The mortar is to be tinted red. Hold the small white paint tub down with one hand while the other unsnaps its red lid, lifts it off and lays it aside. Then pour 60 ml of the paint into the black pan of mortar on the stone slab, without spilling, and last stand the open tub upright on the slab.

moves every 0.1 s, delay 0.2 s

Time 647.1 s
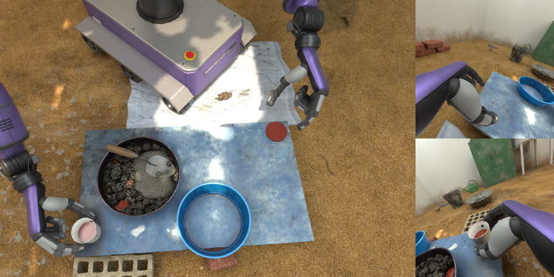C566 R393781282582554479478494403068t526533718i542630719m511625719r482575598l461574589e331658408 L575750386448567448429500571077t526489718i527347719m511424630r483430616l463432604e567679566

hold
Rt502529494i498488498m500487496r500500501l501499501
Rt501507499i499504500m500505499r500499503l501499502
Rt500482501i500521501m500518501r500497509l501497507
Rt500473500i500524501m500529501r500496515l501497509
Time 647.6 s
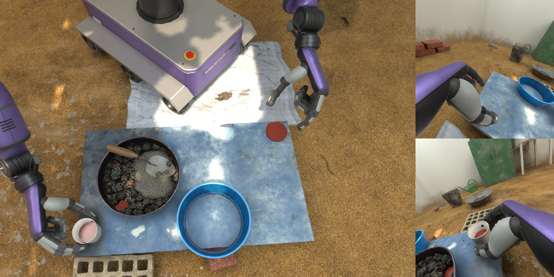C566 R393781282581555478478494403069t527534718i541631719m511627719r482575599l461573590e331658408 L575750386448567448429500571077t526489718i527347719m511424630r483430616l463432604e567678566

R500500499500500499500t499469499i500523499m500528500
Rt500486499i500510499m500515499r500499508
R500499500i500503499r500500503l501500503
Rl501500503
Rt500501500l501500503
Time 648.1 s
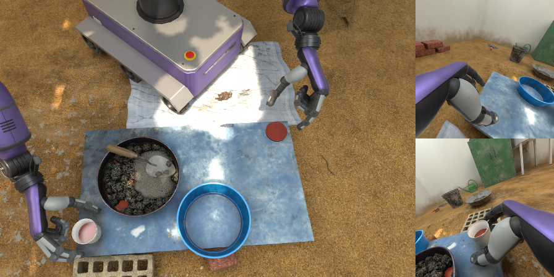C566 R393781282581554478478494403127t526505717i541658719m511658719r483571615l462570599e332658408 L575750386448567448429500571077t526489718i527347719m511424630r483430616l463432604e567679566

Rl500500503
Rl500499502
Rl501499502
R496497501l501499501
R489492503
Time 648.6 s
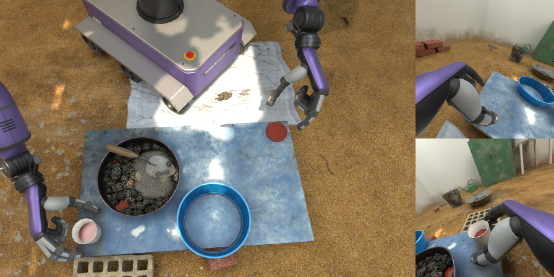C566 R393781282581554478478494403126t526506717i541658719m511658719r483571615l462569604e332658408 L575750386448567448429500571077t526489718i527347719m511424630r483430616l463432604e567679566

R482487504
R478484505
R477481506500500500500
R474478507501500501500
R471472507502500501500
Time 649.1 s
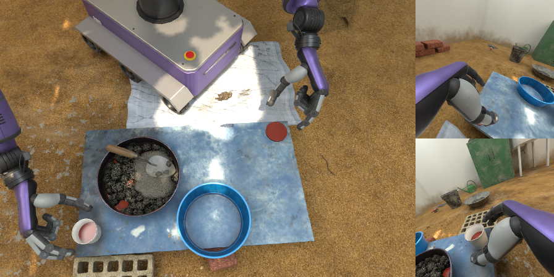C566 R383775284580555478477495403126t526506717i541658719m511658719r483571615l463569604e323652412 L575750386448567448429500571077t526489718i527347719m511424630r483430616l463432604e567678566

R467467508503501502500
R467466509503501502500
R470467508503501502500
R476473506502500500500
R482481505501499499500
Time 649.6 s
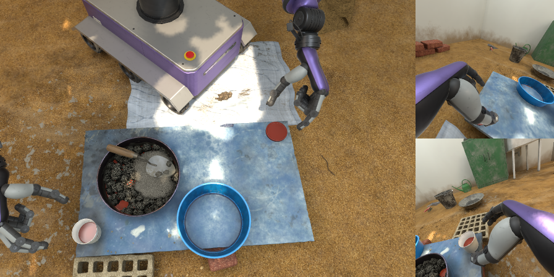C566 R367759289576562479474500403126t526506717i541658719m511658719r483571615l463569604e305632420 L575750386448567448429500571077t526489718i527347719m511424630r483430616l463432604e567678566

R489489503500499499500
hold
hold
R500501500
hold
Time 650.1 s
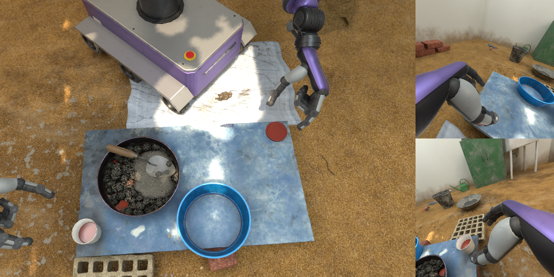C566 R362753290575563480474501403126t526506717i541658719m511658719r483571615l463569604e301626420 L575750386448567448429500571077t526489718i527347719m511424630r483430616l463432604e567678566

hold
hold
hold
hold
hold
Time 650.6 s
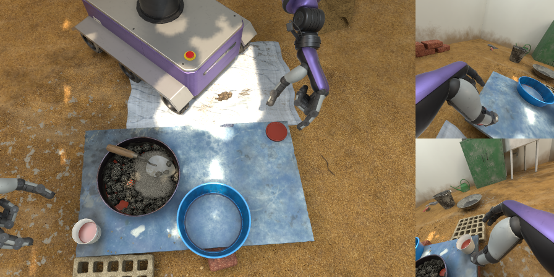C566 R361754290576562480474501403126t526506717i541658719m511658719r483571615l463569604e301626420 L575750386448567448429500571077t526489718i527347719m511424630r483430616l463432604e567679566

hold
hold
hold
hold
hold
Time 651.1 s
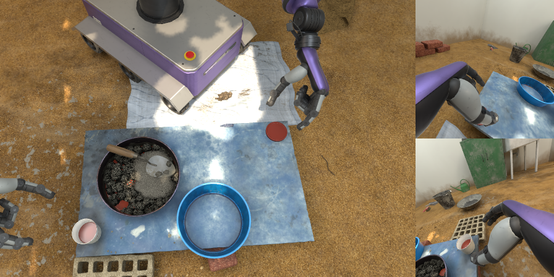C566 R361754290576562480474501403126t526506717i541658719m511658719r483571615l463569604e301626420 L575750386448567448429500571077t526489718i527347719m511424630r483430616l463432604e567679566

hold
hold
hold
hold
hold
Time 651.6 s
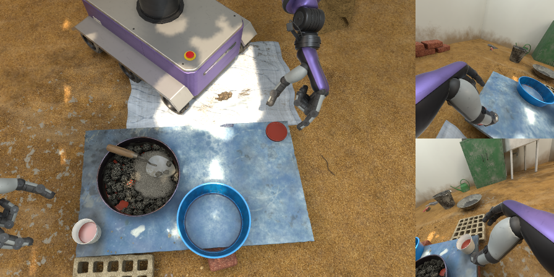C566 R361754290576562480474501403126t526506717i541658719m511658719r483571615l463569604e301626420 L575750386448567448429500571077t526489718i527347719m511424630r483430616l463432604e567679566

done
